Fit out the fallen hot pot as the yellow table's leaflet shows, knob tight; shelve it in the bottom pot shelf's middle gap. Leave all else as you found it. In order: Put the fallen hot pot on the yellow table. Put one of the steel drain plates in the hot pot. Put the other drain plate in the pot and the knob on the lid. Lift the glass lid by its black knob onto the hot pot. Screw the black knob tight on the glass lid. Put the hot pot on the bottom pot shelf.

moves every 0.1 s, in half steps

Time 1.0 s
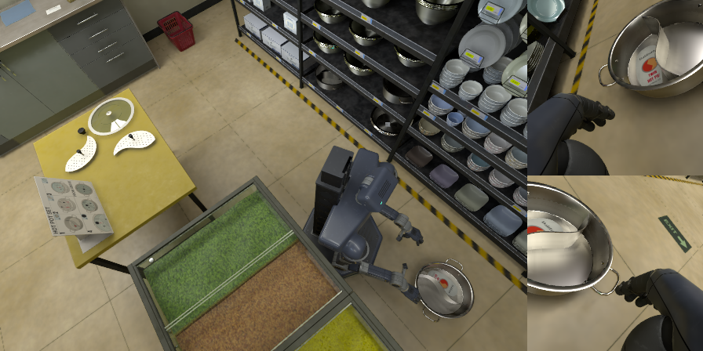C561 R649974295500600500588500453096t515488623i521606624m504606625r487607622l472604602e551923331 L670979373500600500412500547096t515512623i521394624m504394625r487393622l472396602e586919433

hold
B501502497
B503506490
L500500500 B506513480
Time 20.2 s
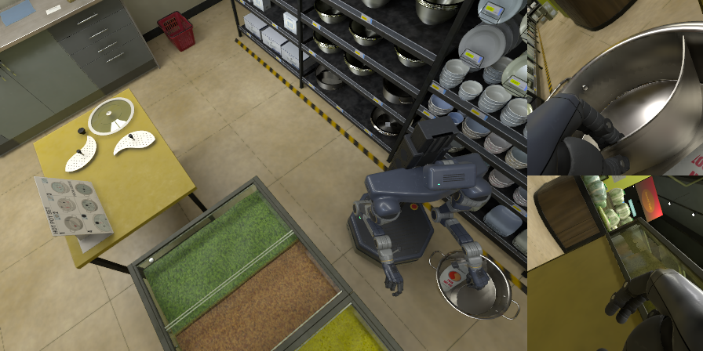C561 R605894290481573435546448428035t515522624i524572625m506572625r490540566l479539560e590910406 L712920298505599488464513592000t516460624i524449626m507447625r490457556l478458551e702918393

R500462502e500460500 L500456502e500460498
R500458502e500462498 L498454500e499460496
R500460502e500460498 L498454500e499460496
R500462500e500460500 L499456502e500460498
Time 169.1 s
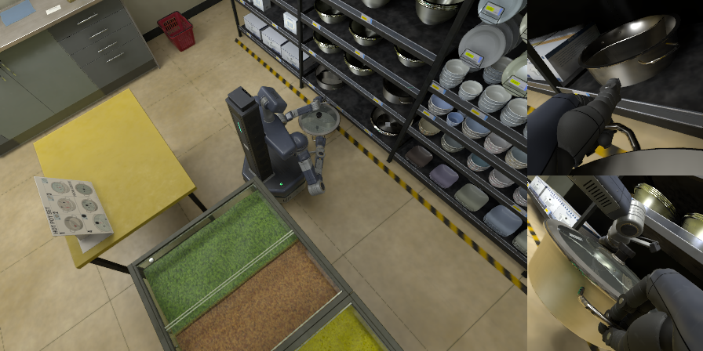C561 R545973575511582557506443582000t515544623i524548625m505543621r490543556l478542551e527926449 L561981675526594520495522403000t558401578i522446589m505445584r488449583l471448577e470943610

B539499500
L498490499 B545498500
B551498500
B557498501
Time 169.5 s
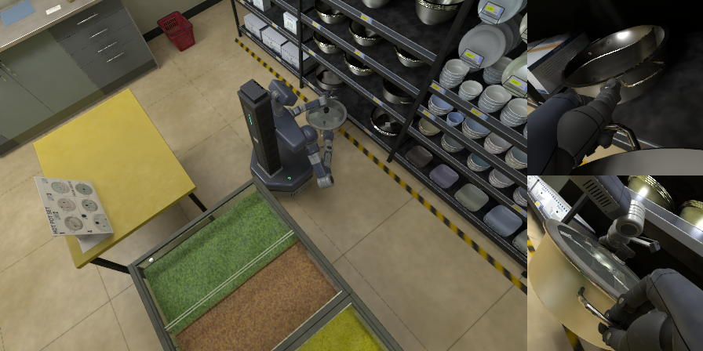C561 R561973587511582557506443582000t515544623i524548625m505543621r490543556l478542551e543926461 L577981688526594520495522403000t558401578i522446589m505445584r488449583l471448577e486943622

B562498501
B565498500
B567498500
B569498500
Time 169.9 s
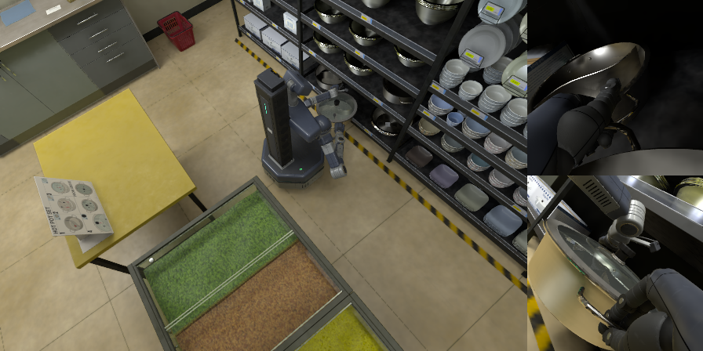C561 R585973605511582557506443582000t515544623i524548625m505543621r490543556l478542551e566926478 L600981705526594520495522403000t558401578i522446589m505445584r488449583l471448577e508943639

B570498501
B569498500
B567498500
B564498500
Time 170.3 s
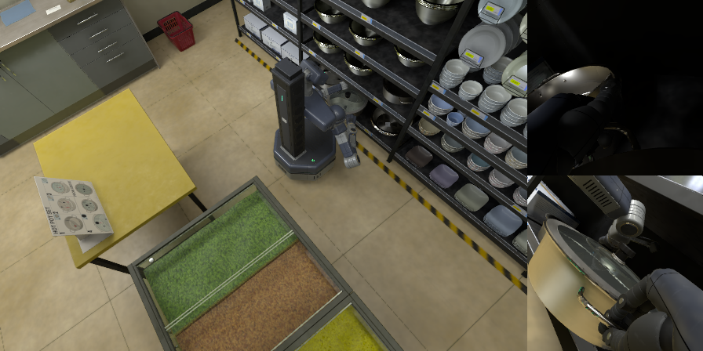C561 R609973623511582557505443582000t515544623i524548625m505543621r490543556l478542551e590926496 L625981724526594520495522403000t558401578i522446589m505445584r488449583l471448577e533943657

B560498501
B556498501
B551499500
B544499500
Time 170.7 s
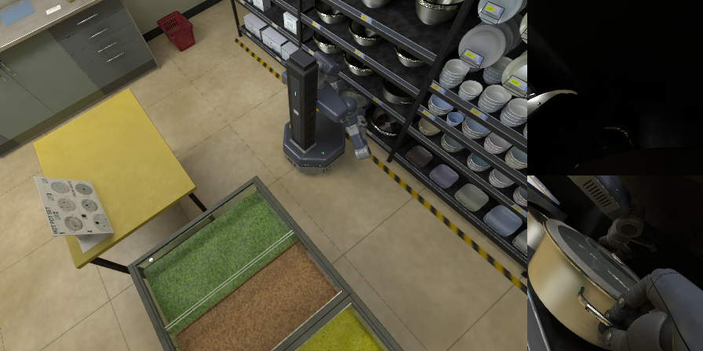C561 R628973638510582557505443582000t515544623i524548625m505543621r490543556l478542551e610926512 L644981738526594520495522403000t558401578i522446589m505445584r488449583l471448577e553943672

B537499500
B530499500
B522499500
B513499500
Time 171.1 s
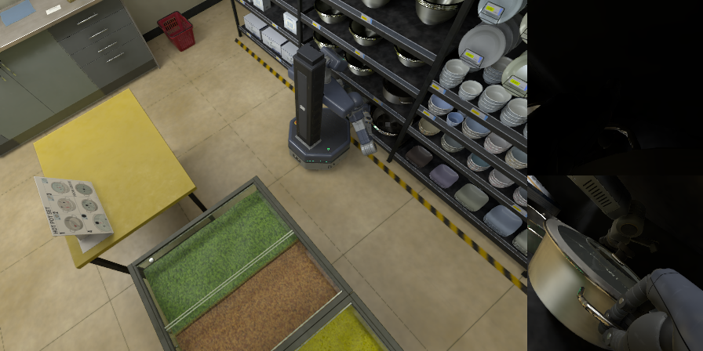C561 R638973645510582556505443582000t515544623i524548625m505543621r490543556l478542551e621926520 L653981745526594520495522403000t558401578i522446589m505445584r488449583l471448577e564943680

B505500500
hold
hold
hold
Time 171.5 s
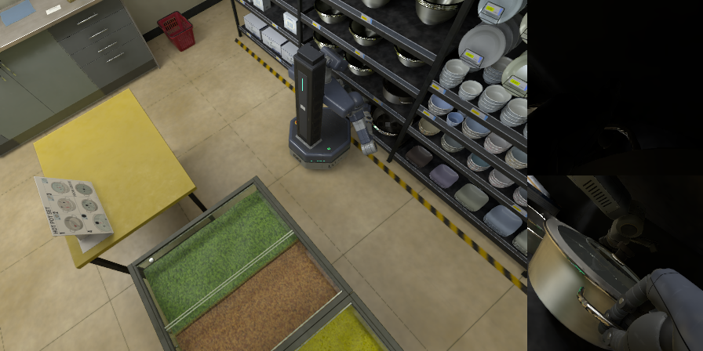C561 R638973645510582557505443582000t515544623i524548625m505543621r490543556l478542551e622926521 L653981746526594520496522403000t558401578i522446589m505445584r488449583l471448577e564943681

hold
hold
hold
R501508496 L501506498500500500500
R505526495 L503524495
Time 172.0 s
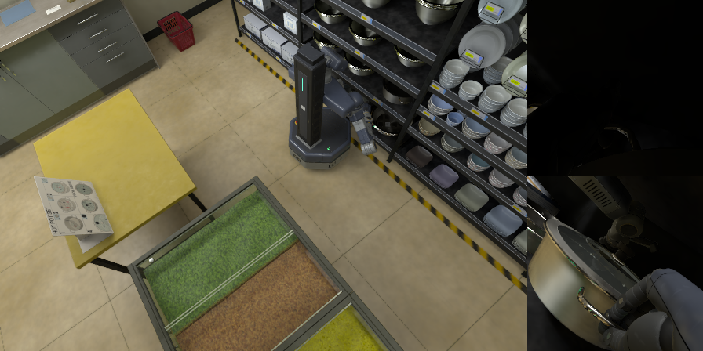C561 R638974645510582557505443582000t515545623i524549625m505543621r490543556l478542551e621927521 L654982746527594520495522403000t558401578i522446589m505445584r488449583l471448577e565943681

R505536495t502536479 L503534495
R501534496 L503530495
R500530498 L501526498
R500526498 L500522498
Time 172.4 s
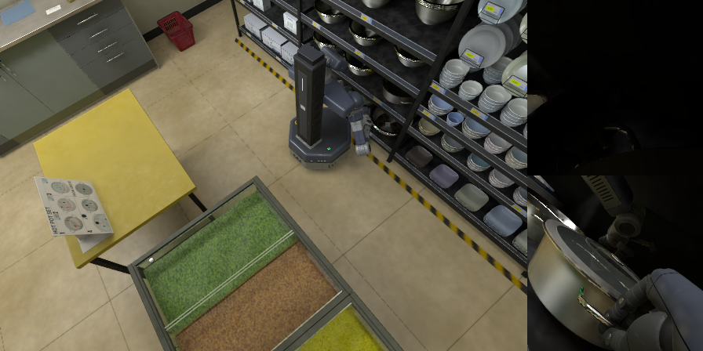C561 R639983644511582557505443582000t515544623i524548625m505543621r490543556l478542551e613933523 L655991745527594519495521402000t558401578i522446589m505445584r488449583l471448577e565943681

R498520499 L500516498
R498514499 L500510498
R498510499 L500506498
R498508499 L498506499
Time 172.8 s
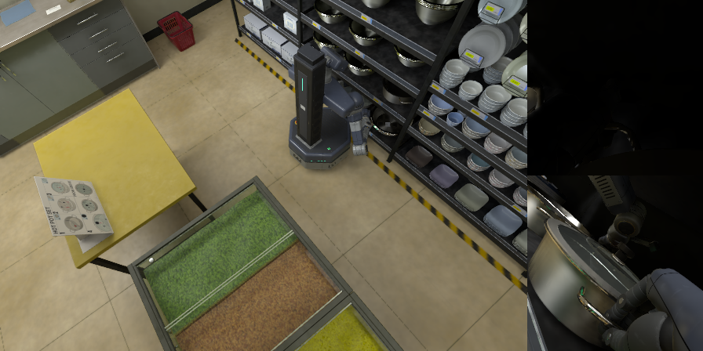C561 R639988644511582557505443582000t515544623i524548625m505543621r490543556l478542551e609936526 L655996745527594519495522402000t558401578i522446589m505445584r488449583l471448577e566942681

R498502500 L498502499
R500498500
hold
hold
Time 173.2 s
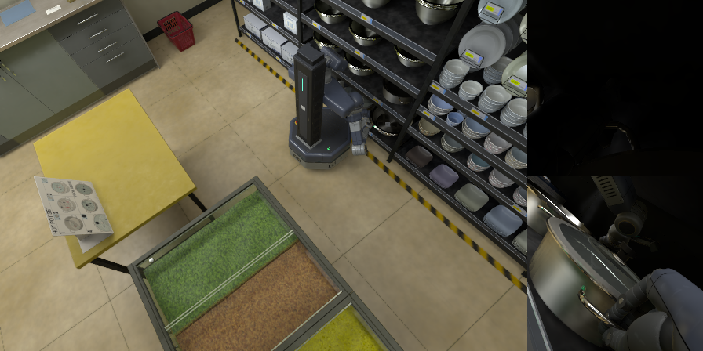C561 R639989644510582557505442582000t515545623i524548625m505543621r490543556l478542551e609937526 L655996745527594520495522403000t558401578i523445588m505445584r488449583l471449576e567942681

R500492498500500500500 Lt501501500
hold
hold
hold
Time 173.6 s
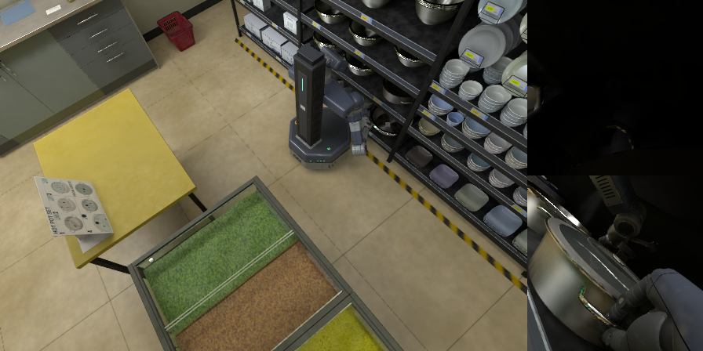C561 R639989644510581557506442581000t515545623i524548625m505543621r490543556l478542551e609937526 L655997745526594520495522403000t559402578i523445588m505445584r488449583l471449576e567942681

Rt502531483i494481490m499490493
R499500502t500514494i497492496m500496497 L500508500t501500501i500498503m500498505r500497505l500498503
Rt500499500i500501500m500501500 L500510500t503501501i500489510m500491514r500491511l499493507
Rt500497500i501502500m500503500 L500504502t505502501i501478515m500479522r499478520l498486513
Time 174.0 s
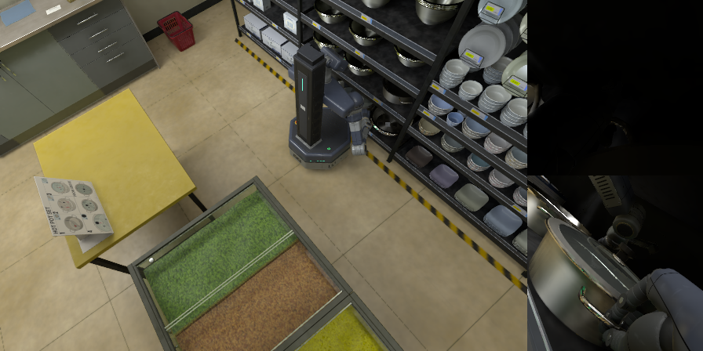C561 R639989645510581557506442581000t515544624i523550625m504543621r490543556l478542551e609937526 L655998745526594520495522403000t560402579i523442592m505443590r488446588l471446579e567941681

Rt500496499i501503500m500504500 L500494510504498499500i500482511m500477519r499482515l497485511
R499500496t499493500i501508501m500509502r500499502l500499501 L500484518510498498500i500487506r499487508l498490507
R498494490t499484500i501515501m499520504r500498504l500499504 L500474518512498499500i500493503m500489505r499491504
R499486486t499485501i501514501m500518504r500497505l500499503 L502464516512496499500m500494503
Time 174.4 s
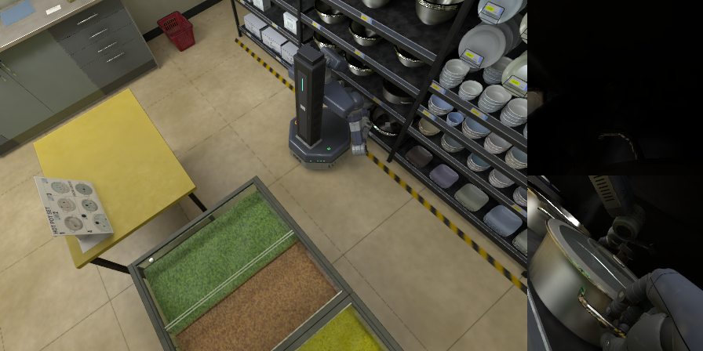C561 R639988644510581557505442581000t515538623i525556625m505550622r490542557l478541552e609936526 L655996748527593525497527404000t564404580i523423604m505421609r487427603l468432591e568941682

R498478484i499510500m501514502r500499506l501499505 L501452514514496499500r500496502
R498472482l500500503 L498444509514496499500i500499500
R495462479r500500504l500500503 L498440499514496497500
R494452475m501501500l500500502 L498440492514496497500
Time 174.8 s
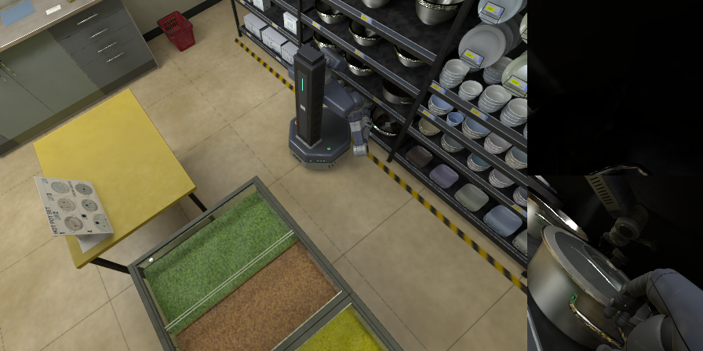C561 R638982640510582557505443582027t515525624i524568626m505567625r490541564l478540557e610931521 L655984750527589536500538407000t564404580i523420605m505416611r487422606l468432591e566942682

R494450477r500500502 L497450486512498499500
R495456481r500500501 L498460484510498500500
R497474488 L499478488
Rl501499501 L499492494502500500500
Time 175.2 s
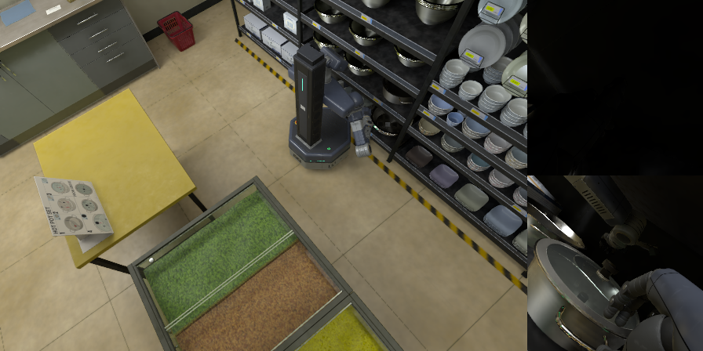C561 R637973636510582557505443582028t515525624i524568626m506568625r490540566l478540558e612924515 L655975747527586543502544410000t564404580i523420605m505416611r487422606l468432591e565943680

hold
hold
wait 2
L500498502
hold
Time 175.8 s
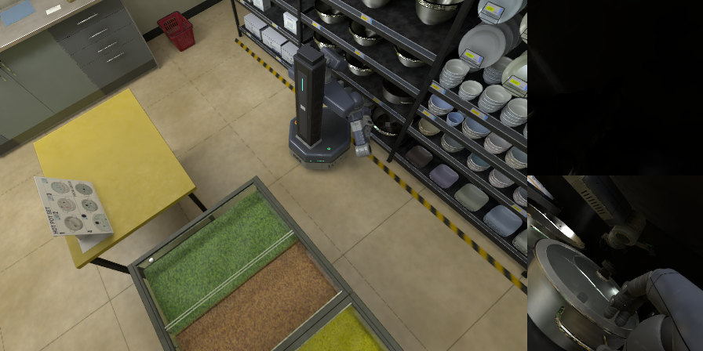C561 R637973636510582557505443582028t515525624i524568626m506568625r490540566l479539559e612924515 L655975747527586543502544410000t564404580i523420605m505416611r487422606l468432591e565943680

hold
L500498500
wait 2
B498500500
B491500500
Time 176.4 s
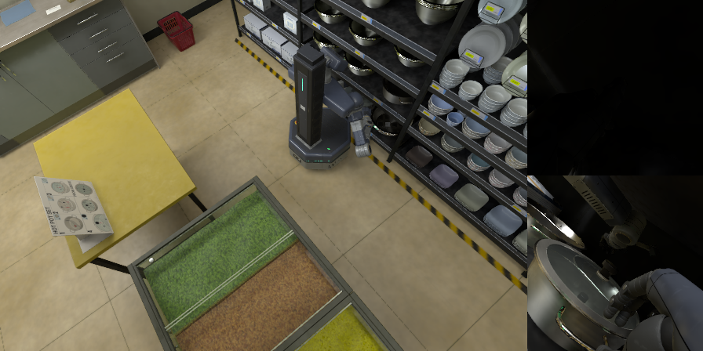C561 R637973636510582557506443582028t515525624i524568626m506568625r490540566l479539559e612924515 L654975747527586543502544410000t564404580i523420605m505416611r487422606l468432591e565943680

B482501500
B472502500
B463502500
B455502500
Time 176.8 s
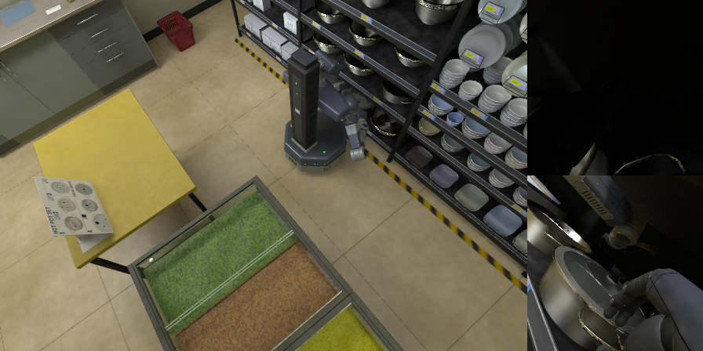C561 R628973629510582557505443582028t515525624i524568626m506568625r490540566l479539559e602924508 L645975741527586543502544410000t564404580i523420605m505416611r487422606l468432591e556943673

B449503500
B443504500
B439504500
B435503499
